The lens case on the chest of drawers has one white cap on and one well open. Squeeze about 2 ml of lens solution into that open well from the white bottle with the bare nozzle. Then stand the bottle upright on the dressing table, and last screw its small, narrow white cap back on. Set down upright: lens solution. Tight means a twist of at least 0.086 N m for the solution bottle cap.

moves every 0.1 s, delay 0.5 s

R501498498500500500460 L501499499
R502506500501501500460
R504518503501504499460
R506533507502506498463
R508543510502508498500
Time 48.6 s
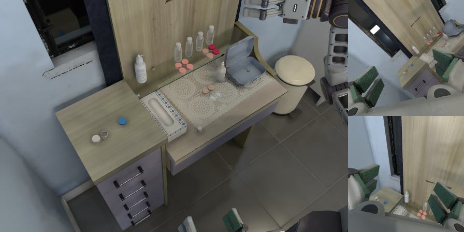C557 R549619423409515537540529587112e643701414 L519675297466509594587542527112e578752204

R508549511502509497500
R509550511503509497500
R509550510503509497500 L501498498
R508551510502509497500
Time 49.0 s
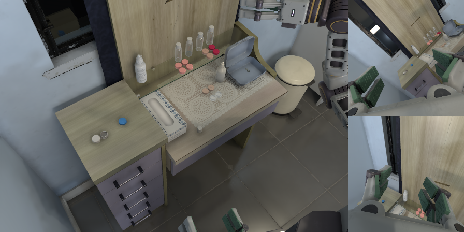C557 R550624425410516541544528586063e643704413 L519675298466509594587542527112e578752204

R508550511502509497500
R509550511503509497500
R509550511503510497500e522527461
R509551511503510497500e520524460
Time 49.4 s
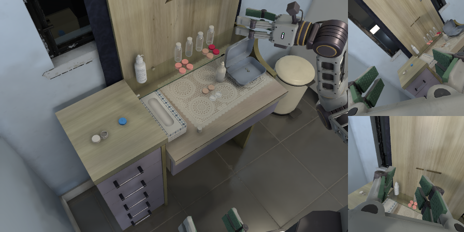C557 R553645430416517552555522581057e646722403 L519675298466509594587542527112e578752204

R508551511502509497500e520520461
R508551511502509497500e519516462
R509550511503509497500e516514462
R509550511503509497500e513513462
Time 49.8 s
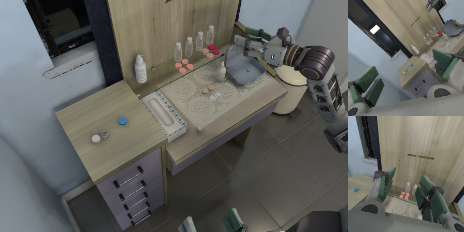C557 R557667435425518563566517573057e655737388 L519675297466509594587542527112e578752204

R509550511502509497500e508512463
R508550510502509497500e503511464
R508550511503509497500e499511465
R507549511503509498500e495510466
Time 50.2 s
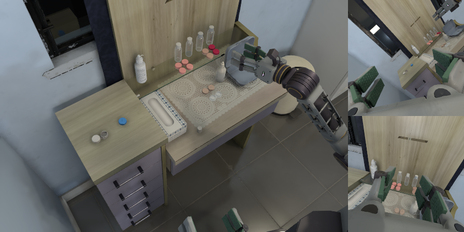C557 R560689440435519573576512564057e664746371 L519675297466509594587542527112e578752204

R505547512502508498500e490509470
R501545514502507498500e485508476
R498542516502506498500e481508483
R494539517501504499500e479508489
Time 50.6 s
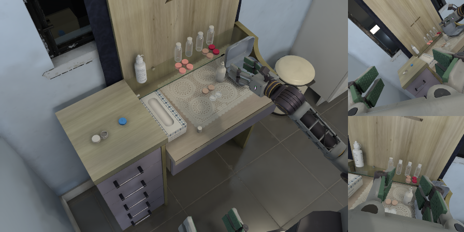C557 R563711445446519582584506554057e668751355 L519675297466509594587542527112e578752204

R494532516500503499500
R495524512
R498513507501501500500
R500505502
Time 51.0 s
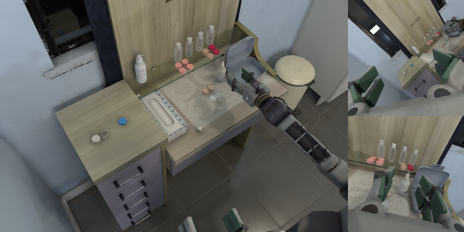C557 R564731451456517588589501545057e664755342 L519675297466509594587542527112e578752204

hold
hold
hold
hold
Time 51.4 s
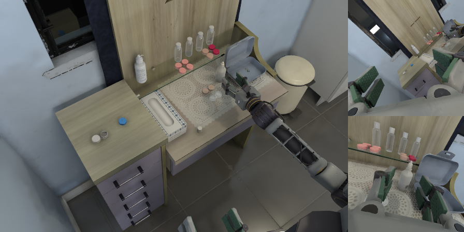C557 R562743457459518590591500542057e657757339 L519675297466509594587542527112e578752204

R501497499
R502496499
R502496499
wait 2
R497503506500502500492
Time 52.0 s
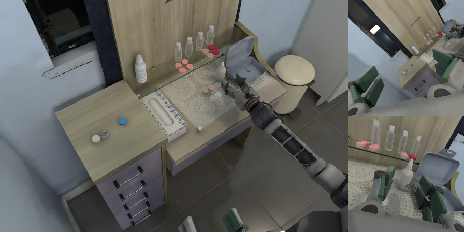C557 R561745458459517590591500541057e656758339 L519675297466509594587542527112e578752204

R493508514500503500500
R490512521500503500500
R490513524500503500500
R491510523500503500500e475501510
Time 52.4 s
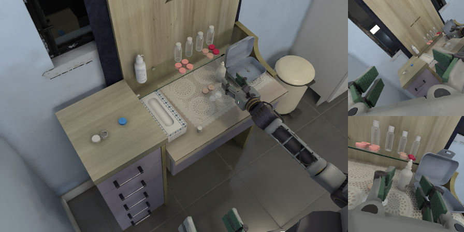C557 R562745458460517590591500541057e657757339 L519675297466509594587542527112e578752204

R492505519e480500511
R493502517e487499513
R494502516e490498514
R495501513e492498512
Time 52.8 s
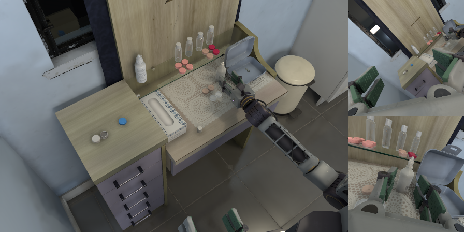C557 R559749465463517591593500538049e651758341 L519675297466509594587542527112e578752204

R497501509e494498508
R499499504e496499505
Re498500502
R501498499
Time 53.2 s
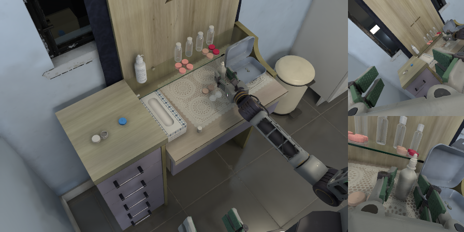C557 R555752474465517592593500536049e643758346 L519675297466509594587542527112e578752204

R501498499500500500488
hold
hold
hold
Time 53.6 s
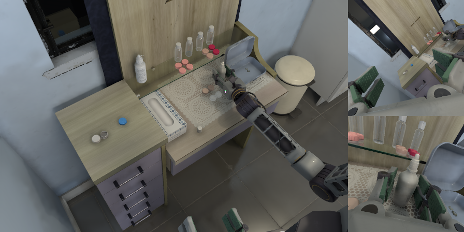C557 R554753477465517592593500536050e641758350 L519675297466509594587542527112e578752204

hold
hold
R501489496
R501478492
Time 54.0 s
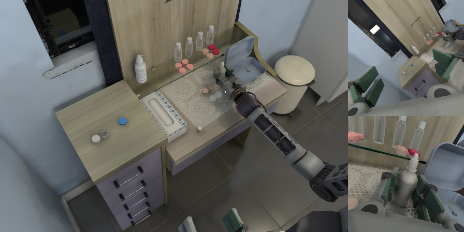C557 R554753477465517592593500536039e641758350 L519675297466509594587542527112e578752204

R500465485498499501500
R499459479495499502500e505498505
R497454474493499503500
R495455471492499504500
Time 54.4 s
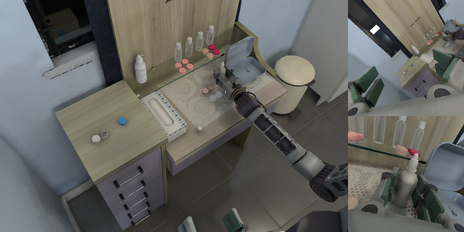C557 R554753477465517592593500536039e641758350 L519675297466509594587542527112e578752204

R490459470491499504500
R484466469490499505500e477501501
R475475468489499505500e467501498
R468484467489499505500e463500496
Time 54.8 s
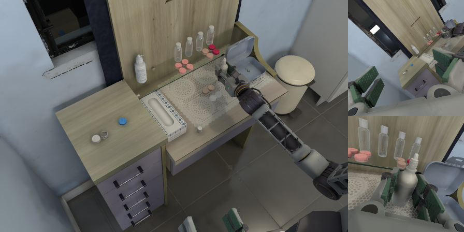C557 R554739471464521591593503536039e644757351 L519675297466509594587542527112e578752204

R461490467489499505500e461498494
R458495467488499506500e459496492
R456496466487498506500e458495490
R456497466487498506500e460493489
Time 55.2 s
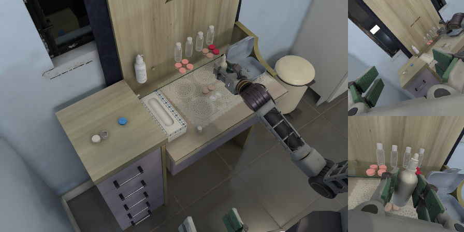C557 R549726460461529587592513537039e640757353 L519675297466509594587542527112e578752204

R456497466488498505500e461491488
R456496466488499505500
R457497466488499506500
R457496466488498506500
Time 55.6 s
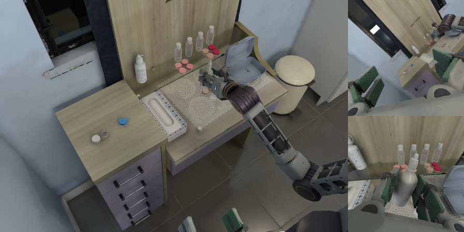C557 R534722447457540581590526535039e624756350 L519675297466509594587542527112e578752204

R457497466487498506500e466486485
R457497466487498506500e466484483
R457497466488498506500e468484484
R456496465488498506500e471483486
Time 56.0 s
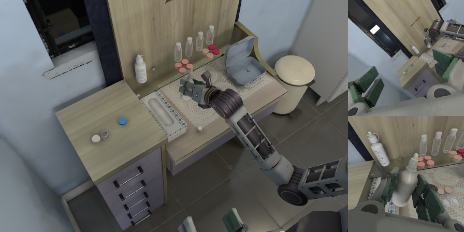C557 R513722432452552571586541530039e608753345 L519675297466509594587542527112e578752204

R457496465488499505500e472481487
R457496466487499505500e474480487
R457497466487498506500e475480487
R457497467488498506500e477480488
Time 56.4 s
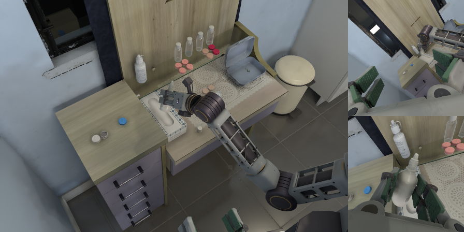C557 R494721418445559559582553523039e594748339 L519675297466509594587542527112e578752204

R457497467488498506500e479480492
R458496466488498506500e483482503
R458497467487499506500e483482505
R458497468487499506500
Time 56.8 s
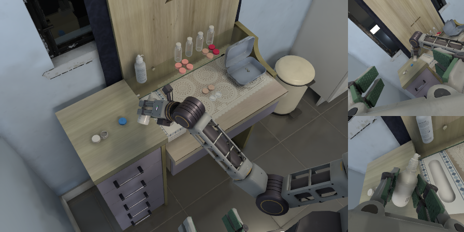C557 R475721404440564547577562514039e583740333 L519675297466509594587542527112e578752204

R457497467487498506500
R459496468488498506500e483477501
R467497473490499506500e488483508
R477498481493499504500
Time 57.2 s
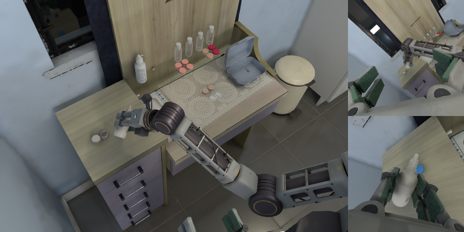C557 R456720390433566534571570504039e574732330 L519675297466509594587542527112e578752204

R489498491496499503500
hold
hold
R501498501
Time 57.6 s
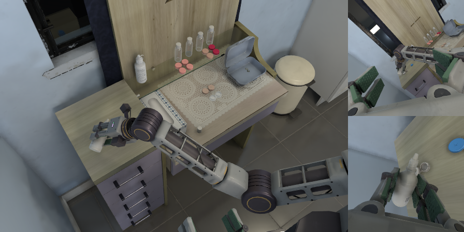C557 R438720377428566521566575492039e566723330 L519675297466509594587542527112e578752204

hold
R501498501500501500500
R500497501497503501500
R497496501493506502500
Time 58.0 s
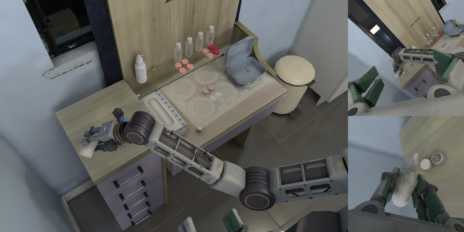C557 R433720374425564517563577489039e564720332 L519675297466509594587542527112e578752204

R495495502489509502500
R494494503486512503500
R494494504486513503500
R495494504486513503500
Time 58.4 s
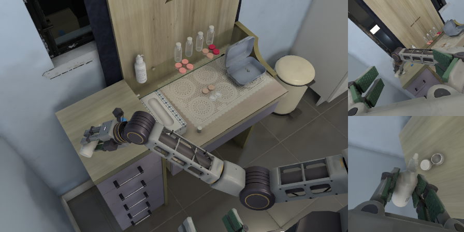C557 R433720374426564518563577488039e564720332 L519675297466509594587542527112e578752204

R495495505485513503500
R495496506485513504500
R495498507486512504500
R496498507486512503500
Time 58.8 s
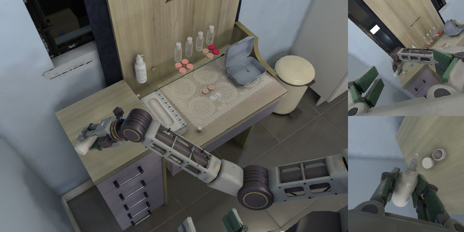C557 R430718375425564518557575466039e562716331 L519675297466509594587542527112e578752204

R496499508485513503500
R497499508485513503500
R498501509486513503500
R498502509486513503500
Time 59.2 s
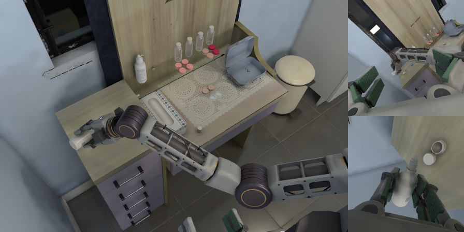C557 R427717378426564518545568441039e560712331 L519675297466509594587542527112e578752204

R498502510486513504500
R499504509486512504500
R500504509486512503500
R501505509485512503500
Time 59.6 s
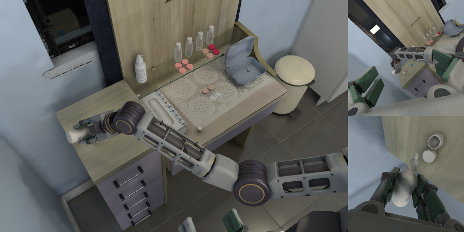C557 R425718381426565517529554421039e558708332 L519675297466509594587542527112e578752204

R501505510485513503500
R502506510486513503500
R502504510486513503500
R502503508487512503500
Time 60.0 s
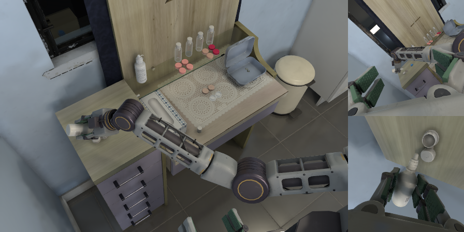C557 R424720385426564517511538408039e557705333 L519675297466509594587542527112e578752204

R502502505492507502500
R502501502497503501500
R502500500
hold
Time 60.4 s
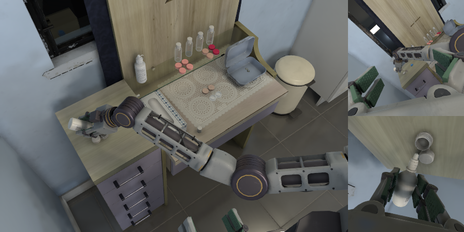C557 R424723390426565517492517402039e556704334 L519675297466509594587542527112e578752204

hold
hold
R501498499500500500493
hold
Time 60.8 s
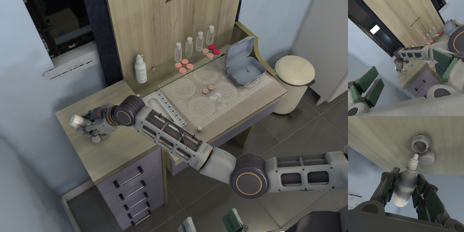C557 R424725392426565518483507402039e556703335 L519675297466509594587542527112e578752204

hold
hold
hold
hold
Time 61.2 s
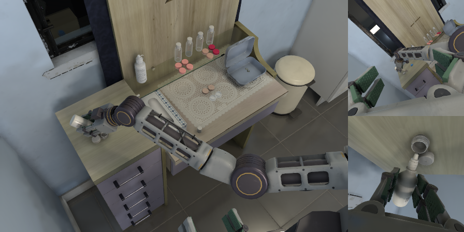C557 R424725392426565518483507402039e556703335 L519675297466509594587542527112e578752204

hold
hold
hold
hold
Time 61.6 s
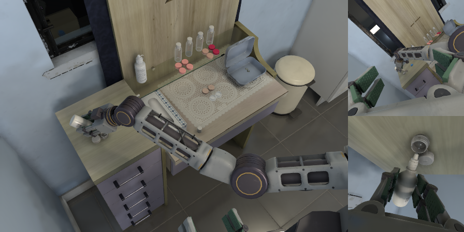C557 R424725392426565518483507402039e556703335 L519675297466509594587542527112e578752204

hold
hold
hold
hold
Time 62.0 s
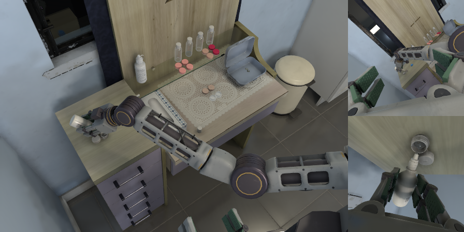C557 R424725392426565518483507402039e556703335 L519675297466509594587542527112e578752204

hold
hold
hold
hold
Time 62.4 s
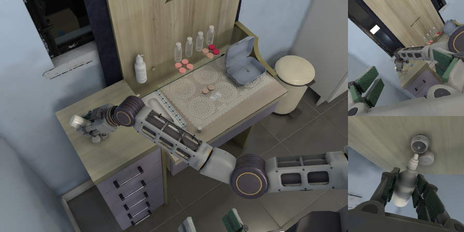C557 R424725392426565518483507402039e556703335 L519675297466509594587542527112e578752204

hold
hold
hold
hold
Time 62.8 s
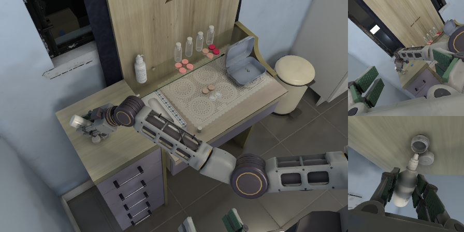C557 R424725392426565518483507402039e556703335 L519675297466509594587542527112e578752204

hold
hold
hold
hold
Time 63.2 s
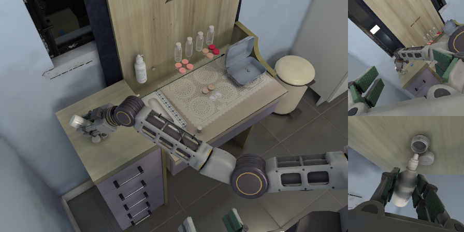C557 R424725392426565518483507402039e556703335 L519675297466509594587542527112e578752204

hold
hold
hold
hold
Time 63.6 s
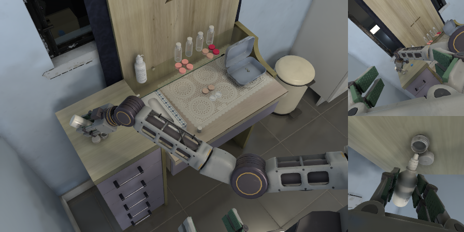C557 R424725392426565518483507402039e556703335 L519675297466509594587542527112e578752204

hold
hold
hold
hold
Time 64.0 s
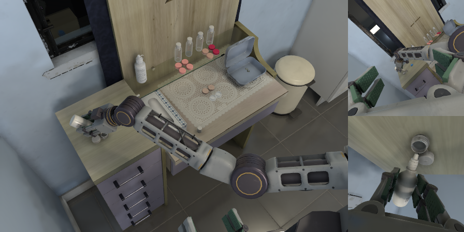C557 R424725392426565518483507402039e556703335 L519675297466509594587542527112e578752204

hold
hold
hold
hold
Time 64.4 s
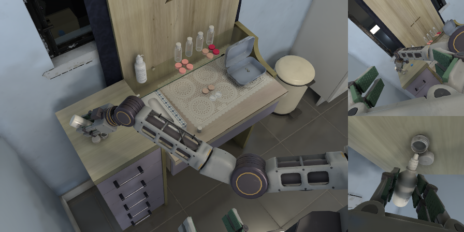C557 R424725392426565518483507402039e556703335 L519675297466509594587542527112e578752204

hold
R502495497504497500500
R502491494507493499500e497496499
R501488491511490498500
